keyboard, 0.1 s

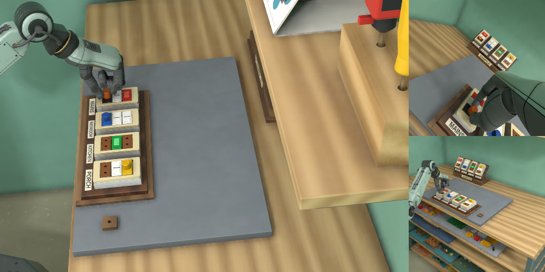R -280 986 1240, 0 100 0, 97 0 26, 4, tips 17 39 149, 24 71 150, 8 54 83, -14 50 75. Camera 1071, -3 68 73, 100 5 0

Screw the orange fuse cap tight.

> x4 thumb -1 -5 1 index -1 5 1
